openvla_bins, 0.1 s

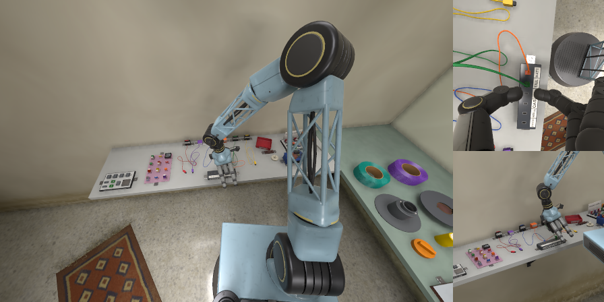R 4 101 903, 23 63 74, 14 73 -66, 19, tips 0 -23 158, 30 124 158, 0 20 160, -30 121 160. Camera 831, 0 -64 -77

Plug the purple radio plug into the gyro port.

127 121 120 124 118 120 32 128 128 128 128 129 127 128 128 128 128 128 128
